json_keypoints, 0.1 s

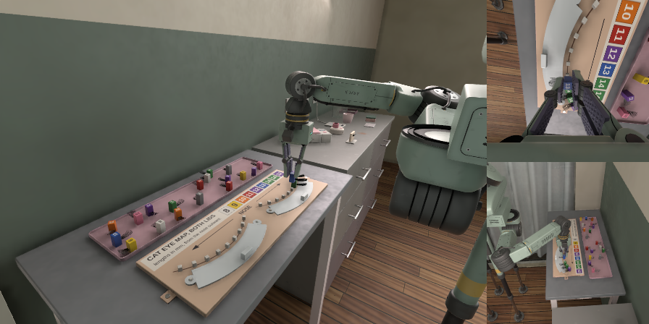R 558 -146 71, 0 0 -100, 99 16 0, 14. Base. Camera 243 509 391, 56 -74 -38, -79 -61 1
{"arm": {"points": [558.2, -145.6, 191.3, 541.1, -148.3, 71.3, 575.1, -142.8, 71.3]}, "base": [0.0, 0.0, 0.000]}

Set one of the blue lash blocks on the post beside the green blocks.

{"arm": {"points": [557.2, -146.2, 179.8, 542.6, -148.1, 59.9, 570.9, -143.1, 59.8]}, "base": [-0.1, 0.0, 0.000]}
